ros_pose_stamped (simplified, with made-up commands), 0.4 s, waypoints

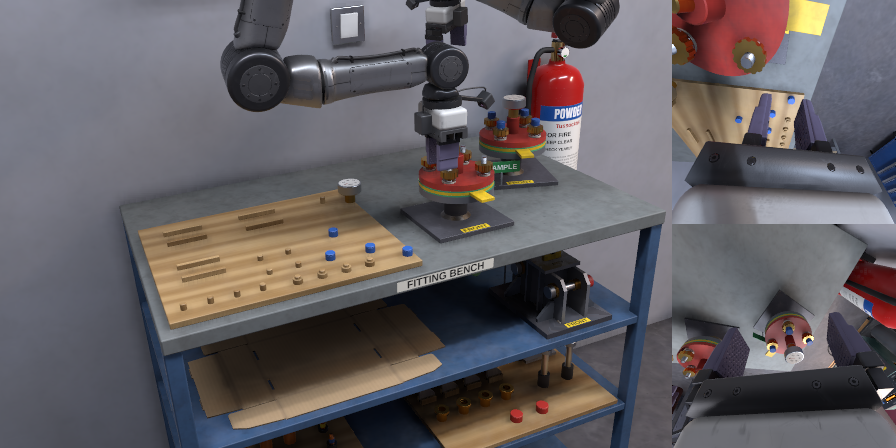R 417 -243 292, 10 -13 -99, 43 -89 16, 94. L 65 7 172, 0 0 -100, -99 12 0, 30. Base. Camera -942 685 609, 83 -37 -42, -44 -90 -6
right_pose: {position: {x: 0.4167, y: -0.2427, z: 0.2916}, orientation: {x: 0.971, y: 0.225, z: 0.033, w: 0.074}}
right_gripper: {position: 0.0940}
left_pose: {position: {x: 0.0650, y: 0.0070, z: 0.1719}, orientation: {x: 0.662, y: -0.749, z: 0.001, w: 0.002}}
left_gripper: {position: 0.0301}
base: {forward: 0.0000, left: 0.0000, turn_left: 0.000}

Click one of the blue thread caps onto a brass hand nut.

right_pose: {position: {x: 0.4168, y: -0.2427, z: 0.2916}, orientation: {x: 0.971, y: 0.225, z: 0.033, w: 0.075}}
left_pose: {position: {x: 0.0509, y: 0.0593, z: 0.1355}, orientation: {x: 0.904, y: -0.428, z: 0.001, w: 0.002}}
base: {forward: 0.0000, left: -0.0001, turn_left: 0.000}
